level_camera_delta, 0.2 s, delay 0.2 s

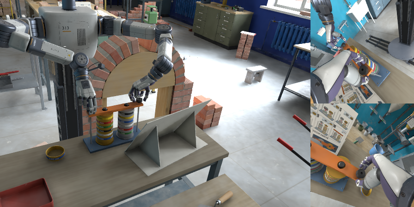R -242 638 1041, 0 100 1, 49 0 -87, 40, tips 15 19 124, 23 74 125, 7 75 125, -10 41 66, -21 39 59. L -20 639 1177, 0 100 -1, 98 0 20, 41, tips 15 -19 124, 24 -75 125, 6 -74 125, -10 -40 66, -21 -39 59. Base. Camera 856, 5 49 87, 100 -10 0

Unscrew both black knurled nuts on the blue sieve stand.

R500501498500616500499t500502500i500499500m500498500r500500499l500500500 L500501500500616499499t499500500i500501500m500501500l501500499 B500500500
